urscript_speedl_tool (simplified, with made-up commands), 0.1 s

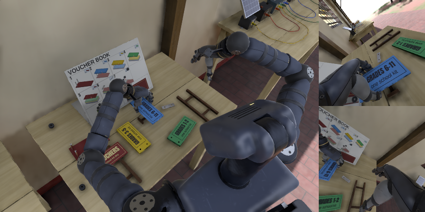R 237 616 713, 0 100 0, -47 0 88, 96, tips 15 -12 123, 21 106 124, 4 106 125, -13 107 122, -28 104 102. L 8 867 699, 12 99 0, -73 9 -68, 67, tips 16 -5 124, 21 -87 125, 4 -87 125, -13 -87 122, -28 -84 109. Base. Camera 928, 8 77 63, 100 -10 0

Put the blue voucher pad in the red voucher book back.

right: speedl(in_tool([0.000, 0.000, 0.000, 0.00, 0.00, 0.00]), a=5)
right: rq_move(0)
right: set_thumb([0.000, 0.000, 0.000])
right: set_index([0.000, 0.000, 0.000])
right: set_middle([0.000, 0.000, 0.000])
right: set_ring([0.000, 0.000, 0.000])
right: set_little([0.000, 0.000, 0.000])
left: speedl(in_tool([-0.007, 0.095, -0.056, -0.17, -0.01, -0.49]), a=5)
left: rq_move(118)
left: set_thumb([0.000, 0.000, 0.000])
left: set_index([0.000, 0.000, 0.000])
left: set_middle([0.000, 0.000, 0.000])
left: set_ring([0.000, 0.000, 0.000])
left: set_little([0.000, 0.000, 0.000])
set_base([0.000, 0.000, 0.00])
